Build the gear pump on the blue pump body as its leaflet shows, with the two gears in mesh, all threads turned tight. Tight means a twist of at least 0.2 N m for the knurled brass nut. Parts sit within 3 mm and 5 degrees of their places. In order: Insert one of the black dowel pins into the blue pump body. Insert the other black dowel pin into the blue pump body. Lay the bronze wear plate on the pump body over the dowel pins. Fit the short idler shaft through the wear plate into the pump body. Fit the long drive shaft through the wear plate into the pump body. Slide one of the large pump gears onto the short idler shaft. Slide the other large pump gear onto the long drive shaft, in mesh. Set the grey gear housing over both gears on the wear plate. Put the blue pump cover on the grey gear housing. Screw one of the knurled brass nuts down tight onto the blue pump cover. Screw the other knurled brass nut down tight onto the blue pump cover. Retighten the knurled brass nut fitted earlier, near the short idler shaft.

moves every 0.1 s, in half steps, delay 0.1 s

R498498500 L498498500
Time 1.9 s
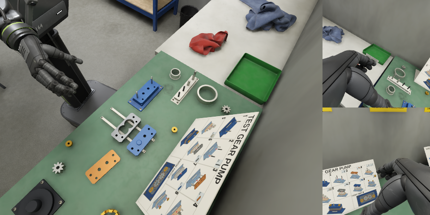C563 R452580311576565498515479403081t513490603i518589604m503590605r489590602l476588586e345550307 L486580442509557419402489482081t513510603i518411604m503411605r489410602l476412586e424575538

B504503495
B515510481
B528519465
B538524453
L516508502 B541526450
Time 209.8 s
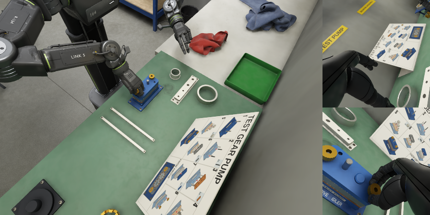C563 R480650346501600500579500438016t513526604i521551605m505556605r492536547l481535543e395587327 L533632389541572444501561579080t513507604i520415606m505414605r491466555l481466549e536582497

Rt493515493i498489496m500487495
R490498500500502500500t491506498
Rm500489496
Rt492507497i499488496
R488498502500500502500t494506497
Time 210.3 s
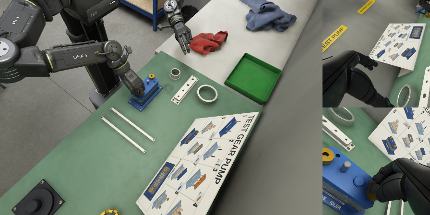C563 R481651346501600500577499437000t524544598i519549604m504552604r492536547l481535543e396587327 L533632389541572444501561579080t513507604i520415606m505414605r491466555l481466549e536582497

Rt493499501i499494498m500494497r500499501l500500501
Rt492483505i499506500m500504499r500499503l501498504
Rt491473506i500513500m501510500r500498507l501497505
R490500502t490469507i501513501m501511501r500499505l501498505
Rt486466506i500508501
Rt484466504m500503500r500500502
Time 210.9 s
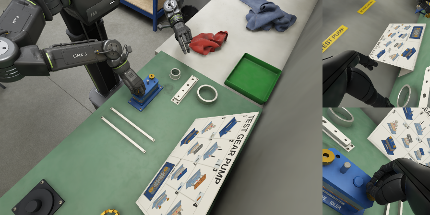C563 R481650346501600499577499436010t524537599i520560605m505560605r492534553l482533548e396587327 L533632390541572444501561579080t513507604i520415606m505414605r491466555l481466549e536582497

Rt491487500l500500501
R500500502500494500500t499503500m500499500r500500502l500500501
R500500504500472500500t503508501
R498498504500444500500t503507500e462492502
R496498502500422500500t502504500
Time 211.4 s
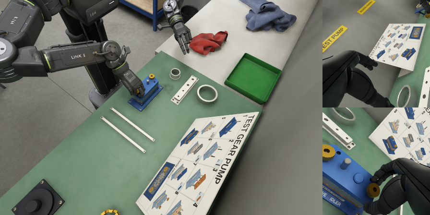C563 R480651346500600500580500440038t511512604i520562606m506563605r492534555l482533550e394587327 L533632389541572444501561579080t513507604i520415606m505414605r491466555l481466549e536582497

R494498500500412500500
R496500498500408500500
R498498498502406500500
R498496498502406498500
R500494498502410496500t500502500i500496500m500497500e514490500 Ll501501501
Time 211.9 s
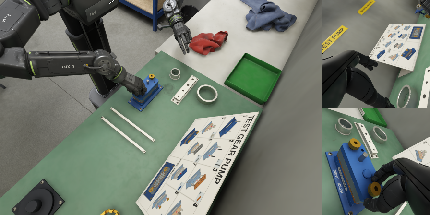C563 R479651346498600500600502498034t513516604i520562606m506562605r492534555l482533550e387585328 L532632389541572444501561579080t513507604i520415606m505414605r491466555l481466549e536582497

R502496500502436496500t500504500i501494500m500495500
R502496502t500504500i500494500m500494500
Rt500504500i500494500m500494500
Rt500504500i500499500m500494500
Rt500504500m500500499
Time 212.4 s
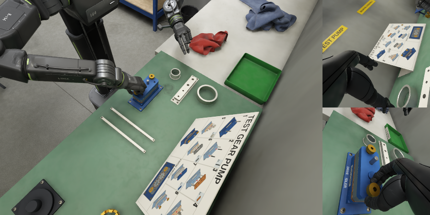C563 R479651346500600500592500538024t513520604i520556606m506557606r492534555l482533550e388584328 L533632389541572444501561579080t513507604i520415606m505414605r491466555l482467550e536582497

Rt500504500i500500499
Rt500501500i500497499m500497499
Rt501509497i499492498m499490497r500500499l500500499
Rt501517495i498488497m499487496r500500497l500500498
Rt502520493i498487496m499487495l501500498
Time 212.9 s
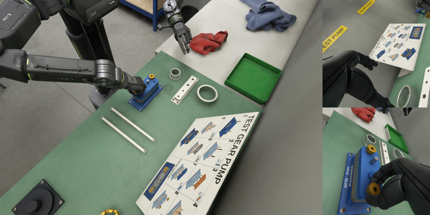C563 R479651346500600500592500539020t513523604i520556605m505556606r492534555l482533550e388584328 L533632389541572444501561579080t513507604i520415606m505414605r491466555l482467550e536582497

Rt502522492i498487496m500487495r500500498l501500498
R498498500498502500500t503524490i498487495m500486494r500500498l501500498
R498498502498518500500r500500498l500500498
R498498502500534500500r500500498l500500498
R498498502500546500500t502516495i498490497m500489496r499500498l500500498
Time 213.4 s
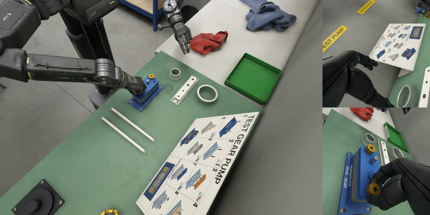C563 R479651346500600500594500534017t512524604i520554605m505555605r492534551l483533546e388584328 L533632389541572444501561579080t513507604i520415606m505414605r491466555l482467550e536582497

R498498502500552500500t504517494r499500498
R498498502500554498500t505520493i498489497m499487495r500501498l500501498
R500498502500554498500t507523492i498488496m499485494
R500498500500554498500t509524491i498488496m499485493r500501499
R500498500500554500500t511524491l500501499
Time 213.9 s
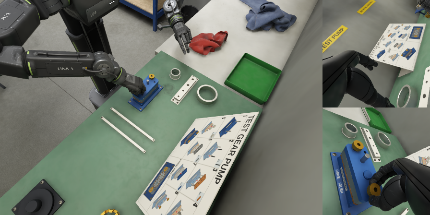C563 R479651346500600500600500497017t507525603i521552605m506555606r492534548l482534543e387583328 L533632389541572444501561579080t513507604i520415606m505414605r491466555l482467550e536582497

R500496500500556500500t513524491m498484493r499501499
R500498500498552500500
R498498496498538500500
R498498496
Ri498493497m498483492r500501499
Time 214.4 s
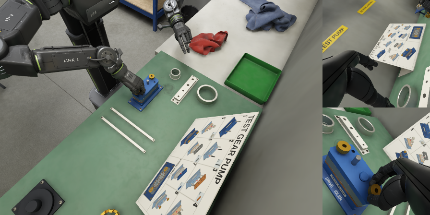C563 R480651347500600500593500464016t510525604i520549604m506556606r491535547l482535543e390585328 L533632390541572444501561579080t513507604i520415606m505414605r491466555l482467550e536582497

R496498496500504500500
Rt511525490
R496498494
Rt506513497i499497499m500491497
Rt499500500i500499500m500499500
Rt500499500i500501500m500501500
Rt500499500i500501500m499501500
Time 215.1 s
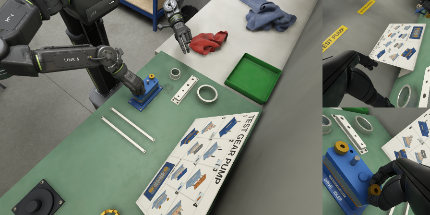C563 R480651346500600500593500463018t509523604i521550605m506557607r491536547l482535542e390585328 L533632389541572444501561579080t513507604i520415606m505414605r491466555l482467550e536582497

Rt501499500i499502500m500502500
Rt500498500i499502500m500502500
Rt501493500i500509500m500506499r500499503l500499501
Rt502494500i500510500m500504499l500499504
Rt502496500i499510500r500499506
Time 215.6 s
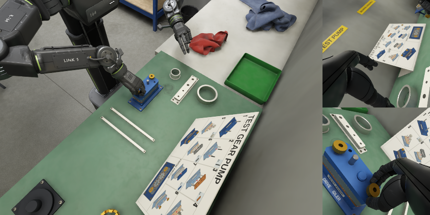C563 R480651346500600500592500462030t510518604i521558605m505562606r491535548l482534543e390585328 L533632389541572444501561579080t513507604i520415606m505414605r491466555l482467550e536582497

Ri499503500r500499504
R498486500498498500500t501496500i499503500m500504500r500500503l501499504
R496466494496496500500t501491500i500508500m500509499r500500502
R490446476486490498500t501486500i500513500m500514499e474476504
R482432450470480498500t500483500i500514500m500516500r500500501
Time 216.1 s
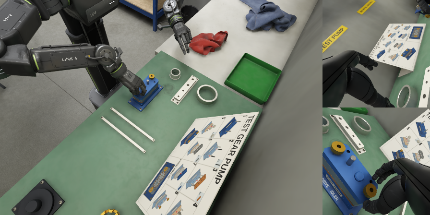C563 R479648345500600498593499463047t512510604i520569605m505569605r491534554l482532549e389585328 L533632389541572444501561579080t513507604i520415606m505414605r491466555l482467550e536582497

R472430424456470494500t500485500i500514500m500514500
R464440404444462490500t500491500r500499501
R460454390440458484500
R456466384438456478500
R456478388440458476500
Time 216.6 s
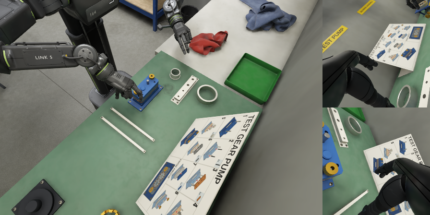C563 R474635326512593466598484490081t513493604i520586605m506586605r492534555l482532550e374583331 L532632389541572444501561579080t513507604i520415606m505414605r491466555l482467550e536582497

R460486398446464474500
R466492418458470478500
R474494438470478482500
R484496460480486488500
R492498480490492492500
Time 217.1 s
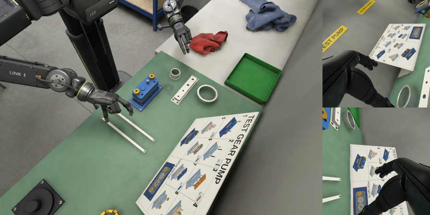C563 R468632306536575444593470520081t513493604i520586605m506586605r492534555l482532550e359590337 L532632389541572444501561579080t513507604i520415606m505414605r491466555l482467550e536582497

R496498494
hold
hold
hold
hold
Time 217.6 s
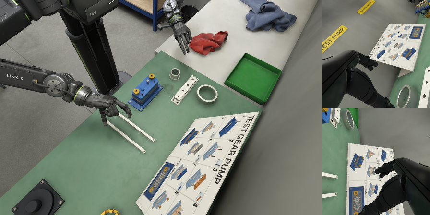C563 R467632304540572443592468523081t513493604i520586605m506586605r492534555l482532550e357590338 L532632389541572444501561579080t513507604i520415606m505414605r491466555l482467550e536582497

hold
hold
hold
hold
hold
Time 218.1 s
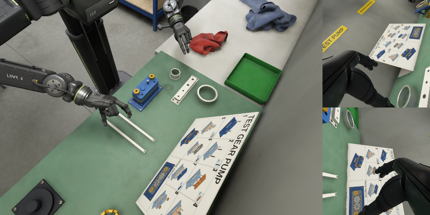C563 R467632304540572443592468523081t513493604i520586605m506586605r492534555l482532550e357590338 L532632389541572444501561579080t513507604i520415606m505414605r491466555l482467550e536582497

done
